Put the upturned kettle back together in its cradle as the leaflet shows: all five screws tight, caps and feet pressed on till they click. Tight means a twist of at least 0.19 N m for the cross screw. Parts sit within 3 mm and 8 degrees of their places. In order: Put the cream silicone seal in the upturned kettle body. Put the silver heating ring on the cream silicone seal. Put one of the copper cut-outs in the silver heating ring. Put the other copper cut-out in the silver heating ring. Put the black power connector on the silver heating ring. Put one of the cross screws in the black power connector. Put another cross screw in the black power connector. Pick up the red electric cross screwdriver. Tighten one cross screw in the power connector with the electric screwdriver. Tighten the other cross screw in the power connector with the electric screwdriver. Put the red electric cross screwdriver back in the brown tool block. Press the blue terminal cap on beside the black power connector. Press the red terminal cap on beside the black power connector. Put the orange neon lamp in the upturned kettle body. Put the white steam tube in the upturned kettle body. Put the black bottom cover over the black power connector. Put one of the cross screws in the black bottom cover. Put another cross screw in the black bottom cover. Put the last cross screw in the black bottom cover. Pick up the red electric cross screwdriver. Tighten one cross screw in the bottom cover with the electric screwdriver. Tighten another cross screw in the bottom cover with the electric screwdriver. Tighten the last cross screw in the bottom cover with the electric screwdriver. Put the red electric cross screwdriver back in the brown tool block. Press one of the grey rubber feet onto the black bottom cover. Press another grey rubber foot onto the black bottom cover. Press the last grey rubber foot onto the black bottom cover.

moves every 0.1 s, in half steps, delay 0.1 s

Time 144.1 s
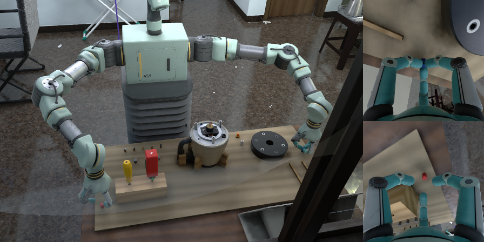C541 R432746425500600500429500570040t500472633i524514633m476514633e388660474 L641750502500600500409500541007t500512632i510495632m490494632e618668565

L411422505e504478536
L390418506e501478532
L377420504
L373422505
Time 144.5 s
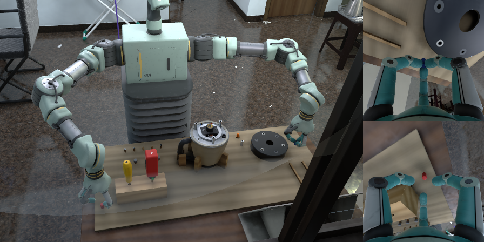C541 R432746425500600500429500570040t500472633i524514633m476514633e388660474 L627739502500600500409500541007t500512632i510495632m490494632e619665571

L370426504
L369426507
L369428507
L367430506
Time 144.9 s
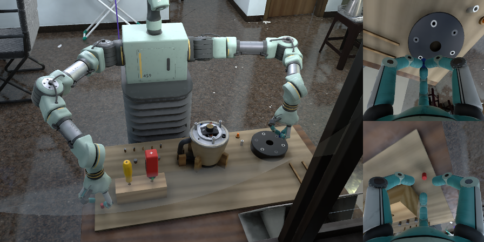C541 R432746425500600500429500570040t500472633i524514633m476514633e388660474 L608728502500600500409500541007t500512632i510495632m490494632e619663572

L366432505
L364434506
L364436506e487452442
L364438506e482450431
